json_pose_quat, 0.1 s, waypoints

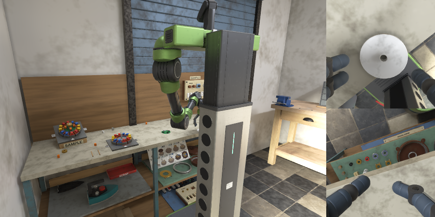R 267 -479 98, 0 0 -100, 24 97 1, 66, tips 0 -21 146, 12 104 128, -12 21 147. L 322 -248 54, 4 4 -100, -75 -66 -6, 73, tips 0 46 146, 12 -44 146, -12 -46 147. Base. Camera -701 689 519, 85 -48 -23, -50 -87 -1
{"right": {"position": [0.267, -0.479, 0.098], "rotation": [0.001, 0.123, 0.992, 0.002], "gripper": 0.066, "thumb": [0.000, -0.021, 0.146], "index": [0.012, 0.104, 0.128], "middle": [-0.012, 0.021, 0.147]}, "left": {"position": [0.322, -0.248, 0.054], "rotation": [0.027, -0.911, 0.411, -0.011], "gripper": 0.073, "thumb": [0.000, 0.046, 0.146], "index": [0.012, -0.044, 0.146], "middle": [-0.012, -0.046, 0.147]}, "base": [0.000, 0.000, 0.000]}

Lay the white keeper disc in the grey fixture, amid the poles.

{"right": {"position": [0.268, -0.479, 0.097], "rotation": [0.001, 0.120, 0.993, 0.003]}, "left": {"position": [0.322, -0.248, 0.052], "rotation": [0.027, -0.911, 0.410, -0.012], "gripper": 0.078, "thumb": [0.000, 0.048, 0.146], "index": [0.012, -0.048, 0.146], "middle": [-0.012, -0.047, 0.147]}}
